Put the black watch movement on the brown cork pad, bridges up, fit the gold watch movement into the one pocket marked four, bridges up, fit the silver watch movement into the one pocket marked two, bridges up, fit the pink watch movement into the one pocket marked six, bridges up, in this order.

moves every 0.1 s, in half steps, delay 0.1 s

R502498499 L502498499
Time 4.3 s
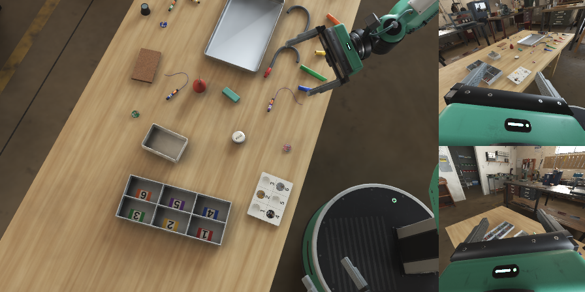C570 R553698369408508462461480590110e678684446 L574744266458521588589531535110e646780155

B500500503
B498499512
B497498525
B495498537
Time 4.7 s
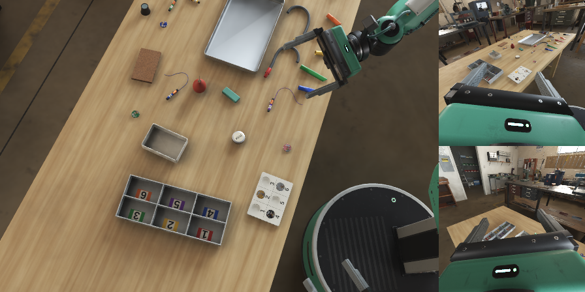C570 R551698365409508459458480589110e673684446 L576744262455521587587531538110e652780154

B494497548
B493496558
R504498499 B492495567
B491495573
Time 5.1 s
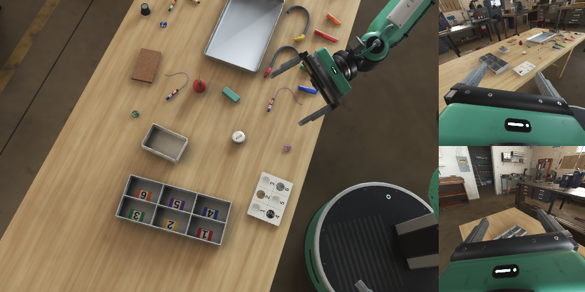C570 R544698343417508445444480580110e650684444 L585744246441521578580531552110e677780152

B490495576
B490495579
B490495579
B490495577
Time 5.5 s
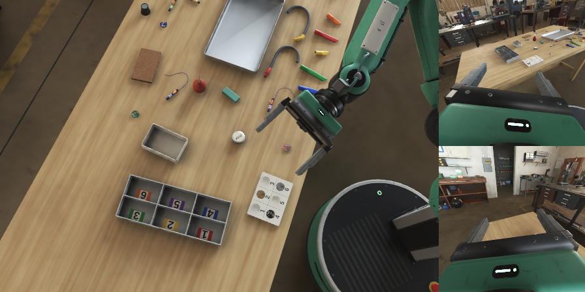C570 R540698312432508427427480566110e620684434 L601744227425521563566531568110e713780156

B491495572
B492495566
B493496558
B494497547
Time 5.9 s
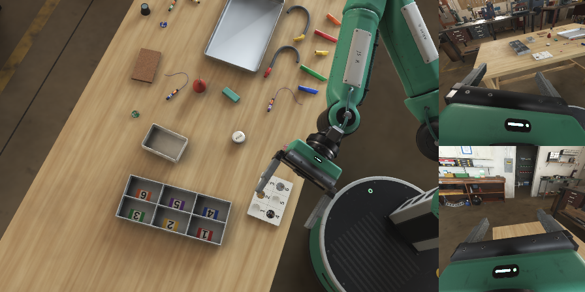C570 R542698285447508415416480550110e597684420 L619744213414521547551531580110e742780166

B495498536
B497498524
B499499512
hold
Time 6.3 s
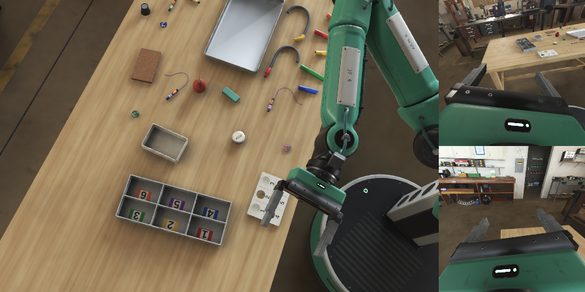C570 R544698274454508412412480544110e588684414 L627744209411521540545531584110e753780171

hold
hold
hold
R505514511502498499500
R508534525506494498500
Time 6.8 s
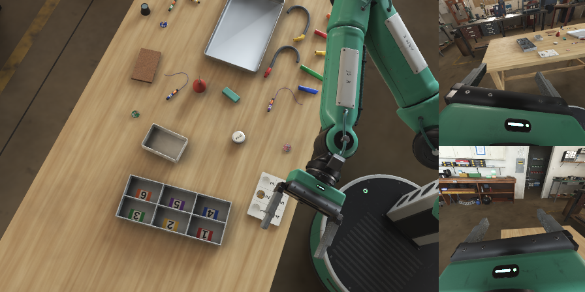C570 R544698275454509411412480543110e589684414 L626744209411521540545531584110e753780171

R510556539511488496500
R511572549517484495500
R513584555521478493500
R512588557525476492500
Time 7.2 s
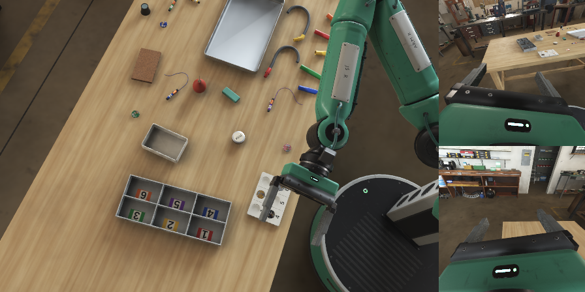C570 R545711283463518409408479533110e599685420 L626744209411521540545531584110e753780171

R512586557526474490500
R513584555526472490500
R512580553524472490500e507464489
R512578551524472490500e495462483
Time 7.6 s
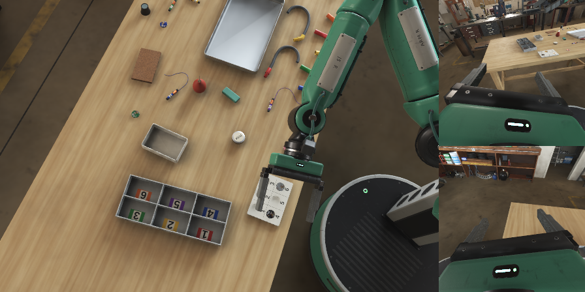C570 R548730295483537408402482510110e604680420 L626744209411521540545531584110e753780171

R512578551526472490500e483470478
R512582553527472492500e474480479
R514586557525472492500e468488477
R514586557522472491500
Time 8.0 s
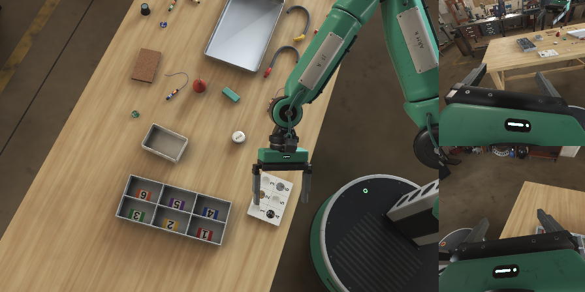C570 R550747307505553415401488487110e599675416 L626744209411521540545531584110e753780171

R513582555520474492500
R512576551517478493500
R511560541513486494500
R507542529510492497500
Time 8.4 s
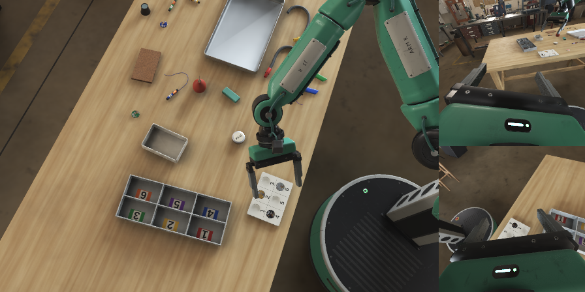C570 R552764318522563425405497469110e593678413 L626744209411521540545531584110e753780171

R507528521506494498500
R505520515504496499500
R504510507
hold
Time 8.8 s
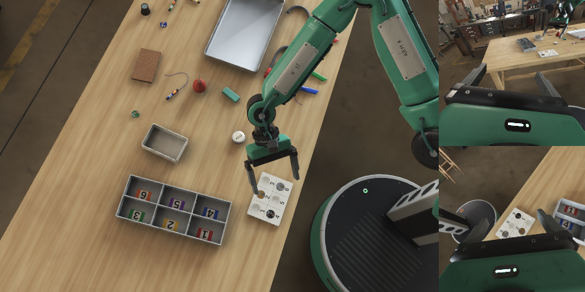C570 R553771322526565429406500466110e591679413 L626744209411521540545531584110e753780171

hold
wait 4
R504496499
hold
hold
